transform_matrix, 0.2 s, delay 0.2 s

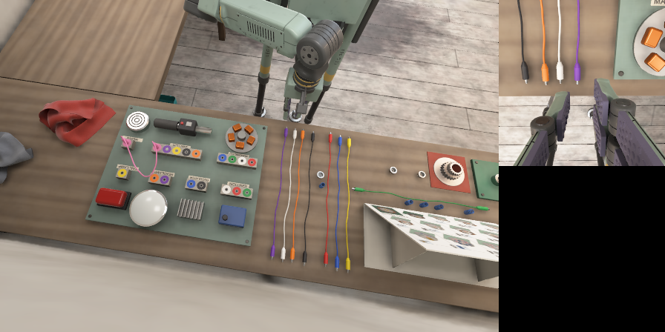R 475 -48 161, -3 -1 -100, -4 -100 1, 23. Base. Camera 893 -151 772, -35 -1 -94, -12 99 4
matrix: 0.999 -0.036 -0.030 0.475 -0.037 -0.999 -0.012 -0.048 -0.029 0.013 -0.999 0.161; gripper: 0.023
base: 0.000 0.000 0.000

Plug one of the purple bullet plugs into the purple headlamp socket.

matrix: 0.999 -0.036 -0.034 0.474 -0.036 -0.999 0.004 -0.041 -0.035 -0.002 -0.999 0.071
